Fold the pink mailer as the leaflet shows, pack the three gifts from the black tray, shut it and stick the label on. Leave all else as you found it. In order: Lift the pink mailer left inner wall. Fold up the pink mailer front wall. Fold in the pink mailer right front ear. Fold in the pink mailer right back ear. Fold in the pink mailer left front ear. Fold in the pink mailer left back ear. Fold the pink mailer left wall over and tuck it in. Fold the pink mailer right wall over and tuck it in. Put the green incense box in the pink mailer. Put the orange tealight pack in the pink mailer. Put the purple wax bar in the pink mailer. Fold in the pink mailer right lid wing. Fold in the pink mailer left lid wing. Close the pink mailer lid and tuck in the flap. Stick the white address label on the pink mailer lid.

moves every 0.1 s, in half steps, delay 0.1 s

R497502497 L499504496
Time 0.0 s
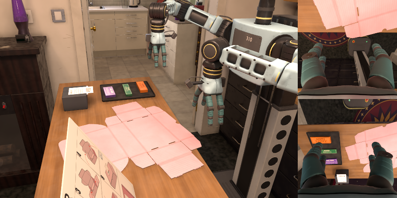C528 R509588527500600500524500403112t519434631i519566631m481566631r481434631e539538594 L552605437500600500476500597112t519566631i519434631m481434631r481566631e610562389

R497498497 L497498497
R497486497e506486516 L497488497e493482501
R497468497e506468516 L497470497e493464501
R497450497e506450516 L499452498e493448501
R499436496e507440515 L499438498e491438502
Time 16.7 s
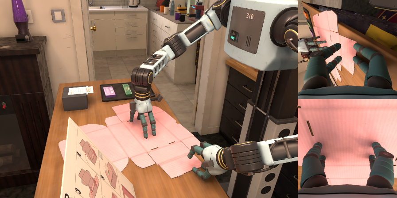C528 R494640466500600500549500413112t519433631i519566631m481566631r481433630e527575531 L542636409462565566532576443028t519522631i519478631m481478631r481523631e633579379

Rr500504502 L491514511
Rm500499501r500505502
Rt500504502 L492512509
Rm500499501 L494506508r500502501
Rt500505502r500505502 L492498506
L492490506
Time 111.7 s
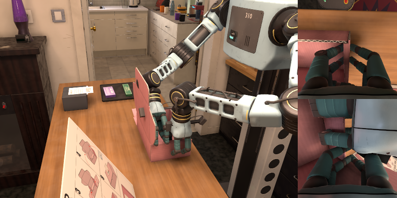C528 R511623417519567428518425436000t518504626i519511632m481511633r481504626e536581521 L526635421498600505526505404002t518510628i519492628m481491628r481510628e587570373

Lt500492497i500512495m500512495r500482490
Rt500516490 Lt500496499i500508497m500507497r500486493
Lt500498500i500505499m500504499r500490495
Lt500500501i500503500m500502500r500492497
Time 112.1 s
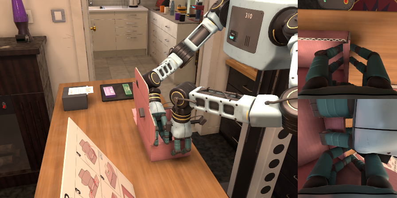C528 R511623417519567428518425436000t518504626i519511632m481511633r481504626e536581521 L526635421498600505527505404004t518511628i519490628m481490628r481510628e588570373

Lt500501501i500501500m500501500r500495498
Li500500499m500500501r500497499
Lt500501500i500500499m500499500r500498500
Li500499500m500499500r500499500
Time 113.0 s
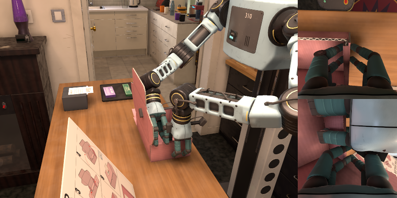C528 R511623417519567428518426436000t518504626i519511632m481511633r481504626e536581521 L527636421498600505526505404009t518514630i519488629m481488629r481513630e588570373

R496468495t500465506i500519500m500520499r500466506 Lt500505501i500494501m500494501r500505501
R492452512t500461506i500532500m500533499r500456505 Lt500505501i500493501m500493501r500506501
R489448543507500502500t500466503r500462503e474496565 Li500495501m500495501
R491456579517500504500t500467498i500520499r500472499e469492584
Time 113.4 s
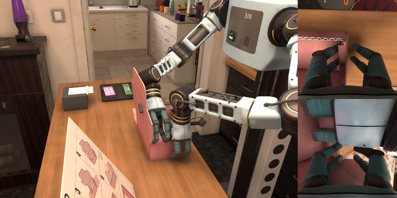C528 R510616418519568429518426435049t518469632i519534632m481535632r481469632e533580524 L526636421499600505526506404020t518518631i519482631m481481631r481518631e588570373

R492460607520500504500t500481498m500508499 L496486498503500500500
R490466630t500496499r500495499 L495454497507500502500
R489472644t500504501 L493420495510500502500
R485478652502498499500r500502501 L490394495514500504500
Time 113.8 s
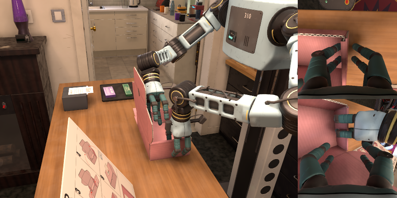C528 R509610438516573434519432429072t518454630i519543631m481543631r481455630e530580541 L526630421498600508526508404021t518519631i519481631m481481631r481518631e588568371

R487484629t500503501 L490402495513502502500
R489494583 L493436495
R493500538
hold
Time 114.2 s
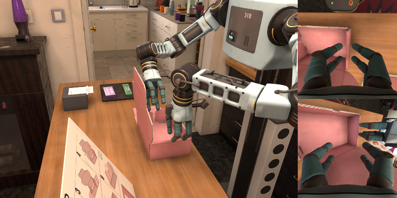C528 R507607455517573434519432430069t518457631i519543631m481543631r481457631e532580555 L525617421496599513525513404021t518519631i519481631m481481631r481518631e589564369

hold
hold
hold
hold
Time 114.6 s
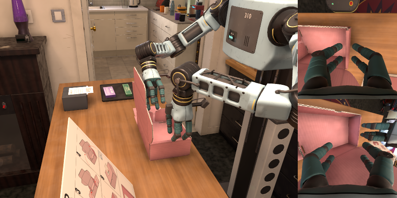C528 R507607455518573434519432429069t518457631i519543631m481543631r481457631e531579555 L525617421497599513525514404021t518519631i519481631m481481631r481518631e589564369

R499504498 L497504500
L500502500
L500502500
hold
L499504498
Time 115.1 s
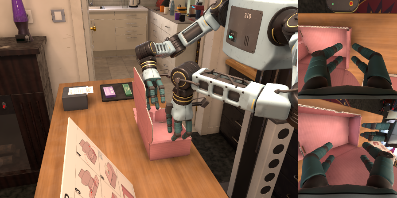C528 R507607455518573434519432429069t518457631i519543631m481543631r481457631e532579556 L525617421497599513525514404021t518519631i519481631m481481631r481518631e589564369

hold
hold
R489500546499500498500 L481502521514498504500t500496500i500505500m500505500r500496500
R481500598496500498500 L465500545526498506500
R473502638493500498500 L452502567533498508500t500496500i500505500m500505500r500495500
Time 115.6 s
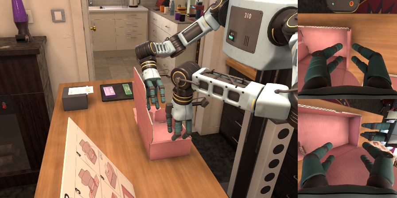C528 R507607458518573434519432430069t518457631i519543631m481543631r481457631e533579561 L524617423495599516526517405017t518517631i519483631m481483631r481517631e588565370

R469508655492500497500 L450512574535500510500t500496500i500505500m500505500r500496500
R466518655492498497500 L456534566528500508500t500496500i500505500m500505500r500496500
R465528650492498497500 L466560553521500506500t500496500i500505500m500505500r500496500
R466546645490498498500 L477580538t500496500i500505500m500505500r500496500
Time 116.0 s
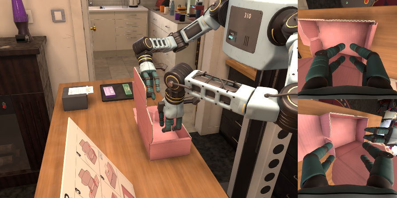C528 R502608483519569430518428433069t518457631i519543631m481543631r481457631e541576578 L517619435492594533525534409007t518512631i519489631m481489631r481512631e585570374

R467564636490500498500 L485586529t500496500i500505500m500505500r500496500
R470592615493500498500 L493566519t500496500i500505500m500505500r500495500
R474610590495500497500 Lt500496500r500495500
R484590556 L498518501t500498499i500504498m500504498r500496498
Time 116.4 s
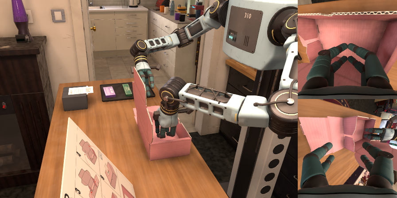C528 R497618504520565427518424437069t518457631i519543631m481543631r481457631e547575586 L514630440491593536525537411000t518508631i519494631m481494631r481508631e583575378

R494556526 Lt500495498i500508497m500508497r500493497
Lt500496498i500507497m500507497r500495497
Lm500506498r500495498
Lt500497499
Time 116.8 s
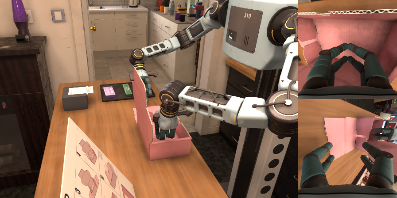C528 R496627509520564426517423438069t518457631i519543631m481543631r481457631e548576585 L514632440490593536524537411000t518507631i519494631m481495631r481507631e584575378

hold
R500510497500502500500e507492515 L497514500
R507524499500504500500 L497532505501504502500i500505498
R510532499500506500500 L498546507r500495498
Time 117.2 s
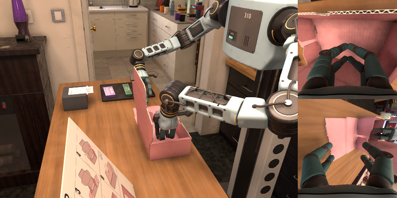C528 R496629509520564426517424438069t518457631i519543631m481543631r481457631e549576586 L514633441490593536524537410000t518507631i519494631m481495631r481507631e583576379

R507532496 L498548504500504500500m500505498
R503526495 L498542501500502500500t500497499
R502524493 L499534498
R501518492 L497524497r500496498
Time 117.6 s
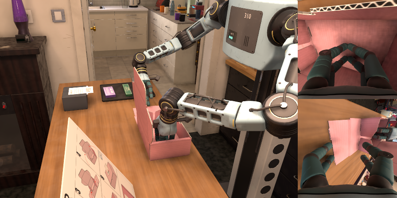C528 R497632509518564426516423438068t518459631i519543631m481543631r481458631e550577586 L514639442491593537522538410000t518506630i519494631m481494631r481506630e583577380

R503516485 Lt500490494i500519489m500519489r500483491
R502512477t501497500r500497500 Lt500482489i500532478m500532478r500472481
R504510468t501495500r500496500 Lt500478486i500538470m500538470r500467475
R504508468t500494500r500495500
